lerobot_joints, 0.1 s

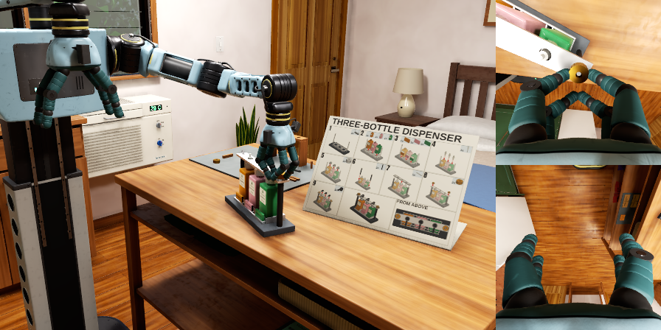R joints 115 21 -101 65 -69 98 133, 555 -126 383, 0 0 -100, 0 100 0, 112, tips 19 -66 131, 19 66 131, -19 66 131, -19 -66 131. L joints 69 39 -59 58 -113 95 20, 591 347 169, 0 0 -100, 99 13 0, 20, tips 19 19 130, 19 -17 131, -19 -6 127, -19 6 127. Torso joints 797. Base. Camera 1353 -445 548, -70 64 -31, 67 74 1
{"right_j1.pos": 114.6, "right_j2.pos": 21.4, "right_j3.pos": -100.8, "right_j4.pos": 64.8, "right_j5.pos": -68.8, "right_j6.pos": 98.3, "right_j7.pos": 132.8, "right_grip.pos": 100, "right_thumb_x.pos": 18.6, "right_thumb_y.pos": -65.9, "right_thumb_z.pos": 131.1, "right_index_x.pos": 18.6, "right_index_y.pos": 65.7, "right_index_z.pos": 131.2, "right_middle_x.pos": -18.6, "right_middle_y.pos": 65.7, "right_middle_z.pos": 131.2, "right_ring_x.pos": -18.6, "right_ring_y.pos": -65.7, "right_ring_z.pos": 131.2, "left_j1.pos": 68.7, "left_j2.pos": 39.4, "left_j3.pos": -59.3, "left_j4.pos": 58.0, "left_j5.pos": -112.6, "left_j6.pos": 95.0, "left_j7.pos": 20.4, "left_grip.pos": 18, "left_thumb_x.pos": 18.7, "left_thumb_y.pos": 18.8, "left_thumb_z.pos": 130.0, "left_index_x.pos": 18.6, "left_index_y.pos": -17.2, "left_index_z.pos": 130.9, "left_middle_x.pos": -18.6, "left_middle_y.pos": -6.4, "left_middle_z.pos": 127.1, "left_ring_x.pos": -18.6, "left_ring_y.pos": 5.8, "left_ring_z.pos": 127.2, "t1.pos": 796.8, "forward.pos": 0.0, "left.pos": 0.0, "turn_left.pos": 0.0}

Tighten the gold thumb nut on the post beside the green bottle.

{"right_j1.pos": 114.5, "right_j2.pos": 21.2, "right_j3.pos": -100.8, "right_j4.pos": 64.4, "right_j5.pos": -68.8, "right_j6.pos": 98.3, "right_j7.pos": 132.7, "right_grip.pos": 100, "right_thumb_x.pos": 18.6, "right_thumb_y.pos": -65.8, "right_thumb_z.pos": 131.2, "right_index_x.pos": 18.6, "right_index_y.pos": 65.7, "right_index_z.pos": 131.2, "right_middle_x.pos": -18.6, "right_middle_y.pos": 65.7, "right_middle_z.pos": 131.2, "right_ring_x.pos": -18.6, "right_ring_y.pos": -65.7, "right_ring_z.pos": 131.2, "left_j1.pos": 68.2, "left_j2.pos": 42.5, "left_j3.pos": -60.6, "left_j4.pos": 62.6, "left_j5.pos": -110.7, "left_j6.pos": 95.0, "left_j7.pos": -15.2, "left_grip.pos": 4, "left_thumb_x.pos": 18.6, "left_thumb_y.pos": 8.8, "left_thumb_z.pos": 126.9, "left_index_x.pos": 18.6, "left_index_y.pos": 2.2, "left_index_z.pos": 122.8, "left_middle_x.pos": -18.6, "left_middle_y.pos": -0.5, "left_middle_z.pos": 124.6, "left_ring_x.pos": -18.6, "left_ring_y.pos": -0.1, "left_ring_z.pos": 124.6, "t1.pos": 796.2, "forward.pos": 0.0, "left.pos": 0.0, "turn_left.pos": 0.0}
